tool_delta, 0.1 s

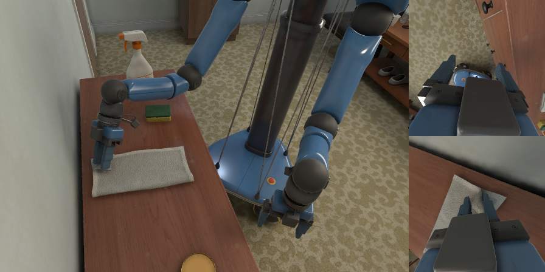R -265 698 521, -18 82 -54, -77 22 60, 30. L 260 700 333, -4 100 -6, -96 -2 27, 94. Camera 737, 6 73 68, 100 -8 0

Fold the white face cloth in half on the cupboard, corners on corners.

R507499489500500500505 L500500500
